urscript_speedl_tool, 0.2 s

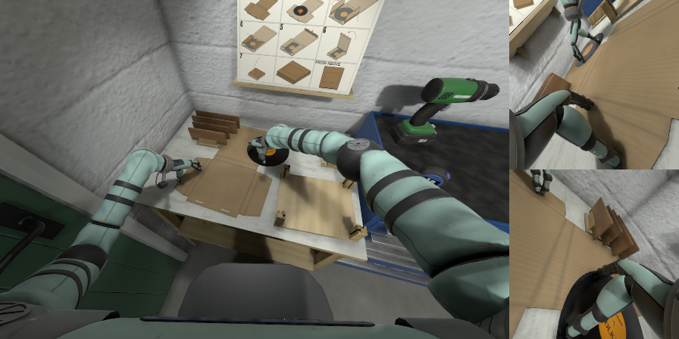R 9 579 515, -1 100 1, -66 -1 75, 81, tips 13 -11 103, 18 89 104, 4 92 105. L -271 580 404, -3 100 6, -73 2 -69, 81, tips 13 11 103, 18 -89 104, 5 -90 105. Base. Head 1 49. Camera 593, 0 80 60, 100 0 0

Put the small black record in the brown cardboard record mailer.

speedl(in_tool([0.030, 0.017, 0.001, 0.00, 0.00, 0.00]), a=5) # right
rq_move(0) # right
set_thumb([-0.001, 0.005, 0.000]) # right
set_index([0.000, 0.000, 0.000]) # right
set_middle([0.005, -0.001, 0.003]) # right
speedl(in_tool([-0.002, 0.001, 0.001, 0.00, 0.00, 0.00]), a=5) # left
rq_move(0) # left
set_thumb([0.000, 0.000, 0.000]) # left
set_index([0.000, 0.000, 0.000]) # left
set_middle([0.000, 0.000, 0.000]) # left
set_base([0.000, 0.000, 0.00])
set_head([0.00, 0.00])
